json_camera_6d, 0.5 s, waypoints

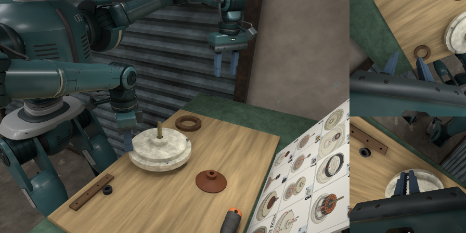R -132 82 718, 0 87 50, -26 -48 84, 8. L 162 -144 813, 0 87 49, -94 16 -29, 45. Base. Camera 1318, 0 -87 -49
{"right": {"position": [-0.132, 0.082, 0.718], "rotation": [-0.965, 0.129, -0.229, -0.263, -0.482, 0.836], "gripper": 0.008}, "left": {"position": [0.162, -0.144, 0.813], "rotation": [0.336, 0.461, -0.821, -0.942, 0.165, -0.293], "gripper": 0.045}, "base": [0.000, 0.000, 0.000]}

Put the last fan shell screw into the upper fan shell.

{"right": {"position": [-0.132, 0.089, 0.721], "rotation": [-0.965, 0.129, -0.229, -0.263, -0.482, 0.836], "gripper": 0.000}, "left": {"position": [0.162, -0.144, 0.813], "rotation": [0.336, 0.462, -0.821, -0.942, 0.165, -0.293], "gripper": 0.045}, "base": [0.000, 0.000, 0.000]}
